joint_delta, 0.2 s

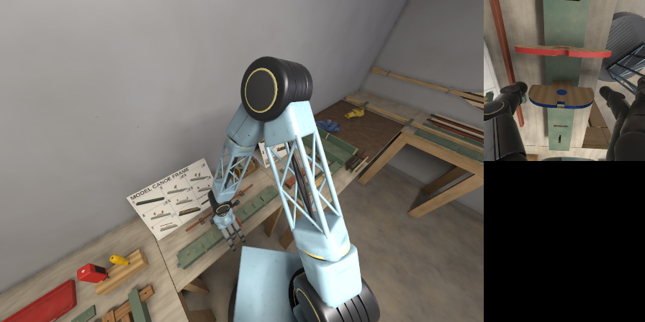R joints -28 40 27 136 -73 18 -105, 323 347 88, 1 1 -100, -70 -72 -2, 132, tips 0 -79 176, 30 122 159, 0 76 178, -30 122 159. Torso joints 653. Base. Camera 18 214 953, 66 9 -74, 13 -99 0

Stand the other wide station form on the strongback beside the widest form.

R500500500500500500500499t500501500i500502498m500500500r500502498 B500500500
